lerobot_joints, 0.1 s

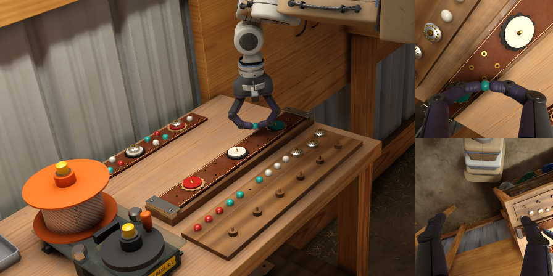R joints 136 -11 -98 91 -69 44 107, 284 16 304, 0 0 -100, 0 100 0, 126, tips 0 -74 146, 0 74 147. L joints 92 31 -118 55 -67 16 7, 482 392 47, 0 0 -100, 34 94 0, 11, tips 0 16 129, 0 -11 130. Torso joints 580. Base. Camera -618 887 717, 83 -28 -49, -37 -92 -11
{"right_j1.pos": 135.8, "right_j2.pos": -10.9, "right_j3.pos": -98.5, "right_j4.pos": 91.5, "right_j5.pos": -69.4, "right_j6.pos": 43.8, "right_j7.pos": 107.2, "right_grip.pos": 100, "right_thumb_x.pos": 0.0, "right_thumb_y.pos": -74.4, "right_thumb_z.pos": 146.1, "right_index_x.pos": 0.0, "right_index_y.pos": 73.6, "right_index_z.pos": 146.7, "left_j1.pos": 91.8, "left_j2.pos": 31.4, "left_j3.pos": -118.5, "left_j4.pos": 55.1, "left_j5.pos": -67.1, "left_j6.pos": 16.3, "left_j7.pos": 6.8, "left_grip.pos": 9, "left_thumb_x.pos": 0.0, "left_thumb_y.pos": 15.9, "left_thumb_z.pos": 129.3, "left_index_x.pos": 0.0, "left_index_y.pos": -11.5, "left_index_z.pos": 130.5, "t1.pos": 579.5, "forward.pos": 0.0, "left.pos": 0.0, "turn_left.pos": 0.0}

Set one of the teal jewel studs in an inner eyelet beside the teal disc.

{"right_j1.pos": 135.8, "right_j2.pos": -10.9, "right_j3.pos": -98.5, "right_j4.pos": 91.4, "right_j5.pos": -69.4, "right_j6.pos": 43.8, "right_j7.pos": 107.2, "right_grip.pos": 100, "right_thumb_x.pos": 0.0, "right_thumb_y.pos": -74.4, "right_thumb_z.pos": 146.1, "right_index_x.pos": 0.0, "right_index_y.pos": 73.6, "right_index_z.pos": 146.7, "left_j1.pos": 90.5, "left_j2.pos": 31.2, "left_j3.pos": -118.4, "left_j4.pos": 54.4, "left_j5.pos": -66.1, "left_j6.pos": 15.9, "left_j7.pos": 6.8, "left_grip.pos": 0, "left_thumb_x.pos": 0.0, "left_thumb_y.pos": 10.2, "left_thumb_z.pos": 126.5, "left_index_x.pos": 0.0, "left_index_y.pos": -1.6, "left_index_z.pos": 125.2, "t1.pos": 579.5, "forward.pos": 0.0, "left.pos": 0.0, "turn_left.pos": 0.0}
